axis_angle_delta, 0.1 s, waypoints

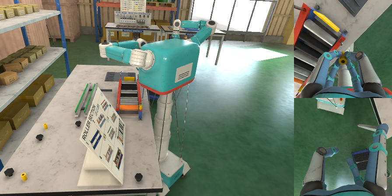R 276 -422 1140, 1 0 -100, 84 -54 1, 32, tips 0 -23 123, 92 0 112, 0 23 123, -94 0 111. L 289 4 1018, 0 0 -100, 68 -73 0, 12, tips 0 13 123, 13 0 124, 0 -13 123, -13 0 124. Base. Camera -747 1056 1586, 58 -65 -49, -72 -69 6

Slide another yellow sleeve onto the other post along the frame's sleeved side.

right position: -0.1 0.0 0.0; gripper: 3.2; thumb: 0.0 0.0 0.0; index: 0.4 0.0 -0.4; middle: 0.0 0.1 0.0; ring: -0.3 0.0 -0.3
left position: 1.5 0.4 -1.0; gripper: 0.1; thumb: 0.0 -1.1 -0.7; index: -1.8 0.2 -1.0; middle: 0.0 1.6 -0.9; ring: 1.8 0.2 -1.0
base: 0.0 0.0 0.0
